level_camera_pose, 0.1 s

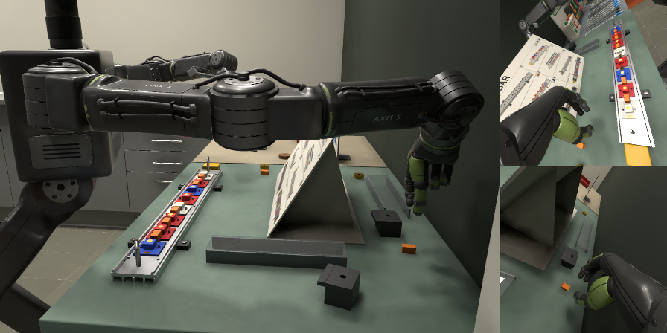R 298 265 677, 0 100 -2, 27 2 96, 26, tips 15 26 124, 24 67 125, 6 67 125, -10 40 66, -21 39 60. L -54 232 1137, -1 100 2, -38 -2 93, 26, tips 15 -27 125, 24 -67 125, 6 -68 126, -10 -40 66, -21 -39 59. Base. Camera 368, 0 28 96, 100 0 0
R574566419500600498527502596026t500500500i500500500m500500500r500500500l500500500 L486558534499600502462498593026t500500500i500500500m500500500r500500500l500500500 B500500500

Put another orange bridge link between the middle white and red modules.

R575567420499600498527502596026t501499500i500500501m500501500 L487559535499600502462498593025
